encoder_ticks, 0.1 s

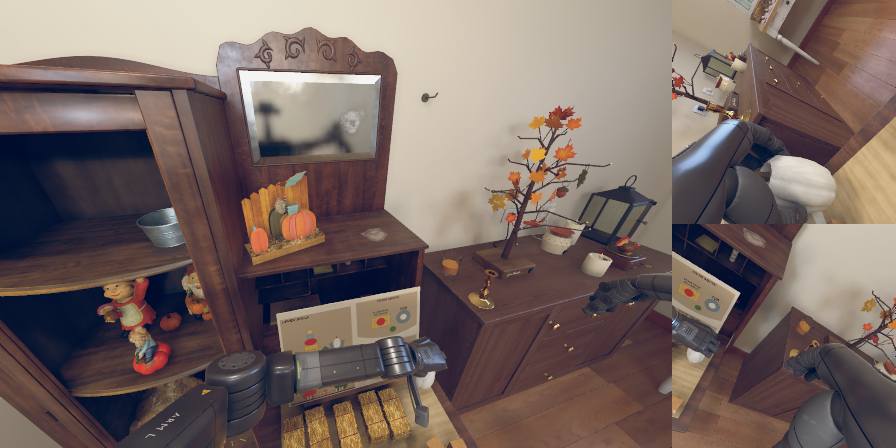R joints 62 104 -33 125 101 -75 20, 314 -399 486, 0 0 -100, 99 14 0, 96, tips 15 -12 123, 21 106 124, 4 106 125, -13 107 122, -28 104 102. L joints 57 -2 -86 70 33 -37 7, 473 -212 134, 36 -7 -93, -26 95 -17, 47, tips 15 -16 124, 21 -80 125, 3 -77 125, -13 -72 122, -27 -74 109. Torso joints 378. Base. Camera 83 2 768, 89 6 -45, 7 -100 0
2758,3235,1671,3475,3198,1196,2279,96,15,-12,123,21,106,124,4,106,125,-13,107,122,-28,104,102,2699,2020,1064,2842,2427,1627,2123,47,15,-16,124,21,-80,125,3,-77,125,-13,-72,122,-27,-74,109,378,0,0,2048

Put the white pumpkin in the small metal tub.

2758,3235,1671,3476,3198,1196,2279,96,15,-12,123,21,106,124,4,106,125,-13,107,122,-28,104,102,2752,2114,1074,2979,2514,1586,2112,32,15,-33,121,21,-70,124,4,-70,124,-13,-72,122,-28,-74,109,378,0,0,2048
